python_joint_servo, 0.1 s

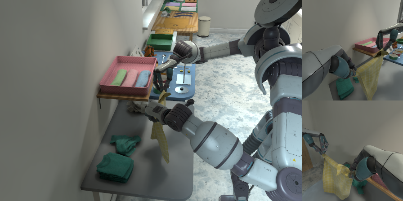R joints 70 34 -53 126 49 -69 61, 585 92 1166, -1 48 -88, 91 38 19, 0, tips 21 44 154, 30 63 155, 5 62 155. L joints 19 63 8 118 95 -58 4, 582 334 1153, 6 -52 -85, -88 37 -29, 0, tips 21 -51 154, 30 -63 155, 5 -62 154. Torso joints 535. Base. Camera 456 1285 1892, 13 -82 -56, -99 -15 -1
right.servo_j([1.218, 0.598, -0.934, 2.204, 0.848, -1.212, 1.067])
right.gripper.move(0.000)
right.move_thumb(0.021, 0.044, 0.154)
right.move_index(0.030, 0.063, 0.155)
right.move_middle(0.005, 0.062, 0.155)
left.servo_j([0.335, 1.098, 0.132, 2.056, 1.667, -1.018, 0.067])
left.gripper.move(0.000)
left.move_thumb(0.021, -0.051, 0.154)
left.move_index(0.030, -0.063, 0.155)
left.move_middle(0.005, -0.062, 0.154)
torso.move(0.535)
base.move(0.000, 0.000, 0.000)

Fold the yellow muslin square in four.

right.servo_j([1.207, 0.600, -0.933, 2.204, 0.843, -1.200, 1.067])
right.move_thumb(0.023, 0.058, 0.151)
right.move_index(0.029, 0.055, 0.152)
right.move_middle(0.006, 0.058, 0.153)
left.servo_j([0.345, 1.102, 0.128, 2.059, 1.667, -1.020, 0.077])
left.move_thumb(0.022, -0.064, 0.149)
left.move_index(0.029, -0.053, 0.152)
left.move_middle(0.006, -0.060, 0.153)
